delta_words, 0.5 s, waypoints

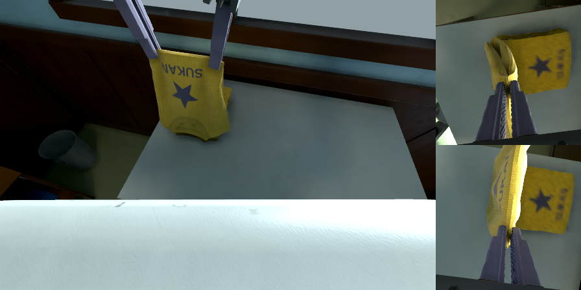R -4 213 335, -18 98 4, 24 0 97, 8. L -148 212 372, 18 98 -4, 24 0 97, 8. Base. Head 0 60. Camera 1256, 0 87 50, 100 0 0

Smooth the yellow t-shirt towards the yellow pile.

R left 7 up 26 near 27 tipaway 1 tipleft 4 close 1 L left 7 up 25 near 27 tipnear 1 tipright 4 open 1 B500500500
